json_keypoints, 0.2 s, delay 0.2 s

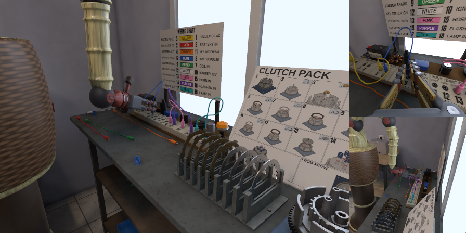R 598 81 79, 88 32 -36, 34 -94 0, 11. Camera 104 -704 330, 59 74 -31, 77 -63 -3
{"arm": {"points": [492.1, 43.3, 121.5, 592.3, 95.9, 78.6, 602.8, 66.7, 78.7]}}

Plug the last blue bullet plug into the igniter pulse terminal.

{"arm": {"points": [489.3, 41.9, 115.9, 591.3, 89.4, 73.1, 598.2, 70.5, 73.1]}}
